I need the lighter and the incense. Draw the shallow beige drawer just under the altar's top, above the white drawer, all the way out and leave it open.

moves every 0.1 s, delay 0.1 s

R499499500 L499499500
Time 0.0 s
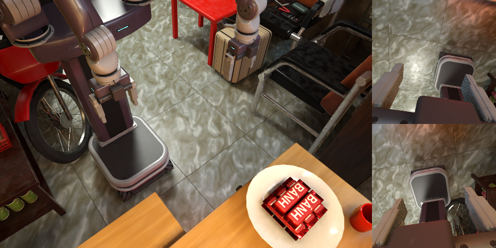C552 R450646374499600500421500438094e419532398 L544649420499600501421500439094e505542449

L498500497499500499500
L498502492498500498496
L497505483497499496500
L495509473495499494496
L494512465492499492500
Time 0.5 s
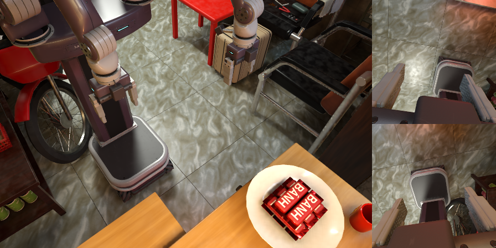C552 R450646374499600500421500438094e419532398 L543651414504600497421501438086e504543447

L493514459490498491495
L492515455488498491500
L492515452487499491496
L492515452487499492500
L491516451486499493496
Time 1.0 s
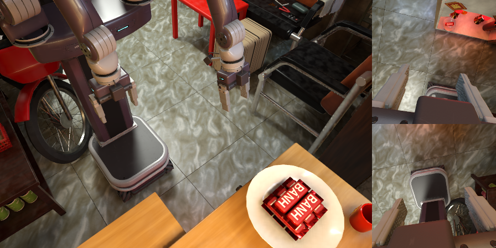C552 R450646374499600500421500438094e419532398 L540659390520596478423501436077e500550437

L492515451485499493500
L492514451484499494495
Re500501499 L490514451484500495500e494527478
L489514451484500495496e493529478
L489514452484500496500
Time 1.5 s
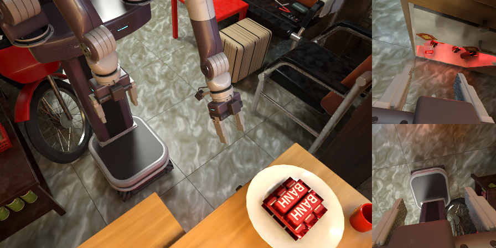C552 R450646374499600500421500438094e419532399 L536668363530584454424492435064e496563426

L490515453484500496497
L491512457485500497500
L492510463487500498500
L494507472490501498500
L496504482493501498500
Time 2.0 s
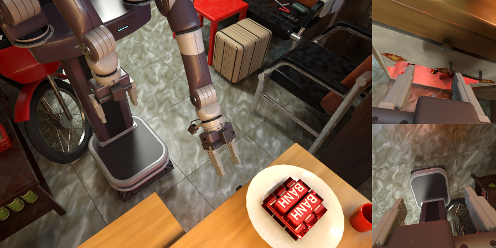C552 R450646374499600500421500438094e418532399 L531676340534568435424480439061e491582417

L497502491496500499500
L498500497
hold
hold
hold
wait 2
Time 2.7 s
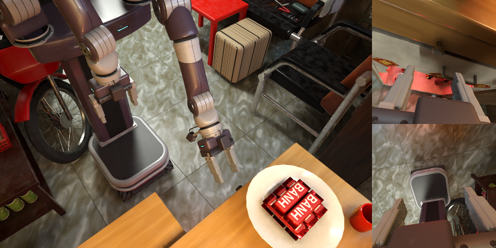C552 R450646374499600500421500438094e418532399 L531677336535565432423478440061e490587416

L500498502
hold
hold
L500499500500500500495
L503500495
L506502490500500500493
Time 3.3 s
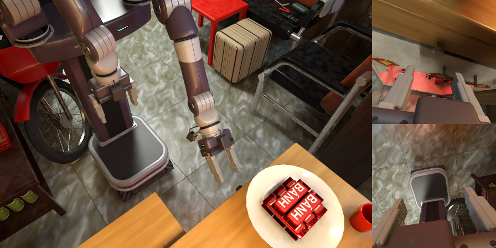C552 R450646374499600500421500438094e418532399 L531677336535565432423478440056e490587416

L509503485
L511504483500500499495
L510503485
L508502488
L505501492
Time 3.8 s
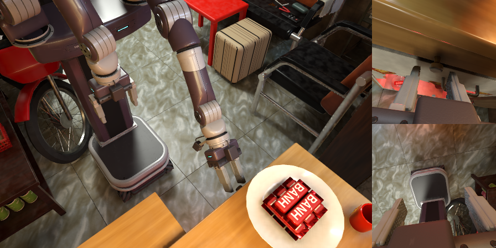C552 R450646374499600500421500438094e418532399 L536679328535565432423479440044e491599416

L503500496
hold
hold
hold
L499499501500500500460
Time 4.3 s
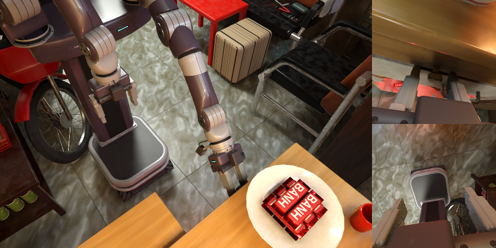C552 R450646374499600500421500438094e418532399 L538680325535565432423478440044e491604416

L499499501500500500460
L499498501500500500460
L500499502500500500479
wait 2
L496499506
L491499512
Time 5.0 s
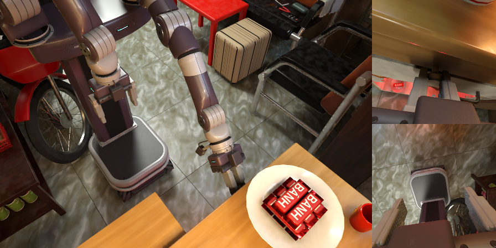C552 R450646374499600500421500438094e418532399 L538680325535565432423478440022e491605416

R499499502 L484499521500500500500
Re501502499 L478499528e495472502
L474499534
L472499536
L471499538
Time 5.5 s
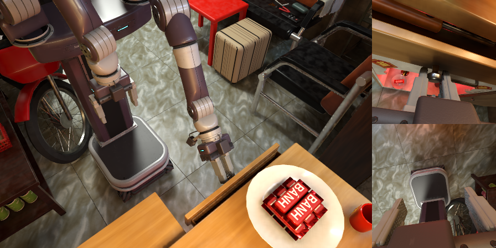C552 R450646374499600501421500438094e418532399 L528680338535563431423478440022e488587417

L471500537
L471500537
L472500536
L475500532
L478501529
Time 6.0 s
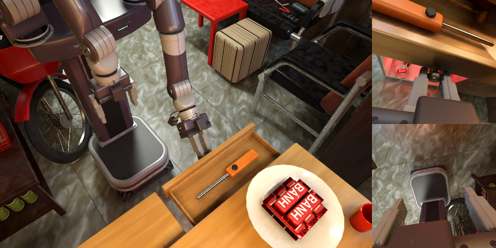C552 R450646374499600501421500438094e418532399 L514680356535563431423478440022e483579419

L481501525
L484501521
L487501517
L489501515
L491501513
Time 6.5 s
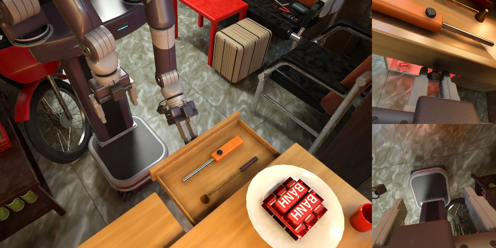C552 R450646374499600500421500438094e418532399 L504680368535563431423478440022e479575420

L492501510
L494501508
hold
hold
L494501508501500501529
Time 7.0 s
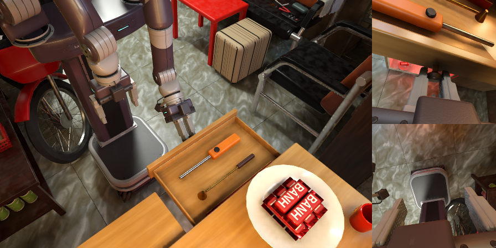C552 R450646373499600500421500438094e418532399 L503680369536563431423478440022e478575420

hold
hold
hold
L500500500501500500540
L497497505501500500540
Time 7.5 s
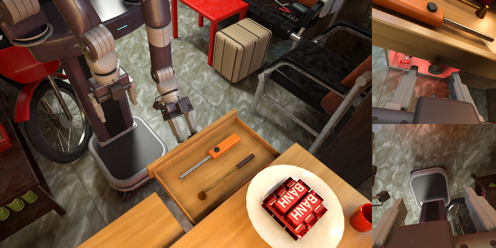C552 R449646374499600500421500438094e418532399 L501680372535564432423478440051e478575420

L492493511500500500514
L487491517
L485490518
L487491517
L490493513
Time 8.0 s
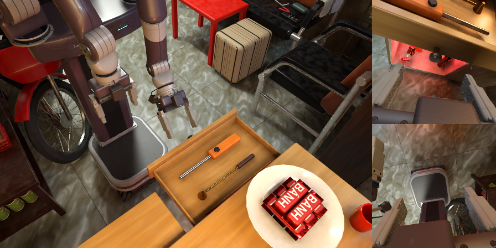C552 R450646374499600500421500438094e418532399 L497677378535565432423478440094e475571422

L494496507
hold
hold
hold
hold
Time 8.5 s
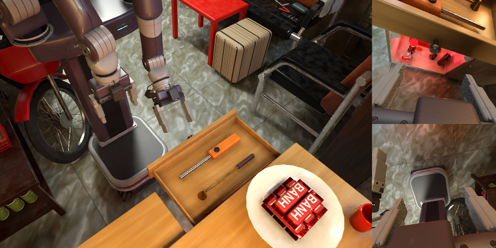C552 R450646374499600500421500438094e418532399 L494675381535565432423478440094e473569422

hold
hold
hold
hold
hold
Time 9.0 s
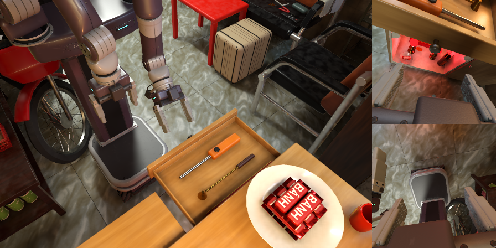C552 R450646374499600500421500438094e418532399 L494675381535565432423478440094e473569422

done
